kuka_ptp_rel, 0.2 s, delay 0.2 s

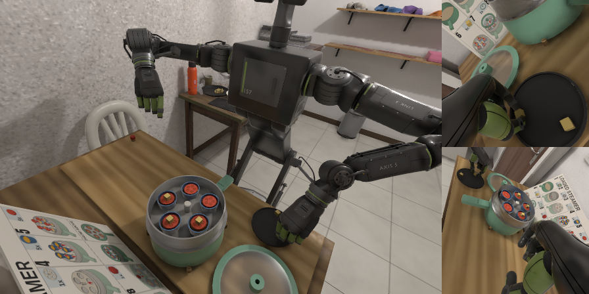R joints 92 66 -76 118 103 -66 -8, 414 -189 1067, 0 0 -100, 50 87 0, 27, tips 16 18 107, 16 76 108, 6 43 74, -10 40 66, -21 39 59. L joints 65 82 -94 128 38 -41 51, 386 289 853, 1 0 -100, -96 29 -1, 2, tips 15 -34 124, 16 -59 125, 6 -44 70, -10 -40 62, -22 -39 56. Torso joints 426. Base. Camera 772 302 1378, -67 -45 -59, -60 80 8

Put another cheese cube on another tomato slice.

R: PTP_REL {A1 -0.03, A2 -0.07, A3 -0.02, A4 -0.13, A5 0.00, A6 0.00, A7 -0.06}
R: GRIP(27.4)
L: PTP_REL {A1 3.89, A2 -1.05, A3 3.99, A4 2.40, A5 6.25, A6 -6.90, A7 -0.65}
L: GRIP(0.5)
